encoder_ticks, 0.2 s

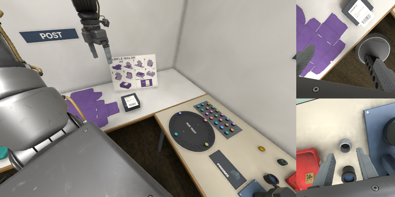R joints 109 65 -128 107 -69 2 -112, 437 -484 922, -1 0 -100, -87 48 1, 40. L joints -3 142 2 102 -73 50 112, 372 528 1269, 0 0 -100, 0 -100 0, 110. Torso joints 764. Base. Head 37 44. Camera 116 49 1464, 57 44 -69, 60 -80 0
3294,2787,591,3262,1268,2076,778,40,2015,3664,2074,3207,1217,2617,3326,110,764,0,0,2048,2470,2547

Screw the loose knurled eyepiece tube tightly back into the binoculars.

3273,2789,603,3258,1274,2065,774,40,2015,3666,2073,3205,1216,2618,3324,110,763,0,0,2048,2470,2547
